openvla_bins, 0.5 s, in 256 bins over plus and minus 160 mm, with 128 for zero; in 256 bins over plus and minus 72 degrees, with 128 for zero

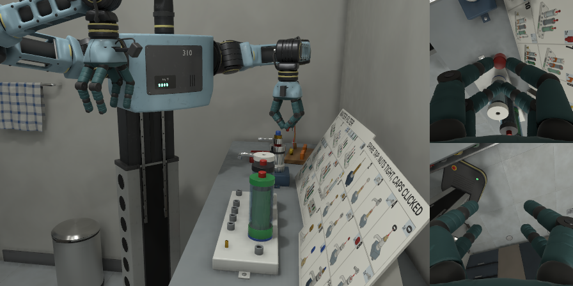R -226 -82 794, -1 97 25, -46 21 -86, 56, tips 19 -36 131, 19 36 131, -19 36 131, -19 -36 131. L 220 -57 1158, 1 97 25, 87 11 -48, 12, tips 19 12 131, 19 -16 131, -19 -6 128, -19 7 128. Base. Camera 464, 0 -97 -24

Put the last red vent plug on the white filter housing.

128 128 128 128 128 128 130 128 128 128 128 128 128 128 128 128 128 128 128 77 149 48 128 121 126 0 128 128 128 128 128 128 128 128 128 128 128 128 128 128 128
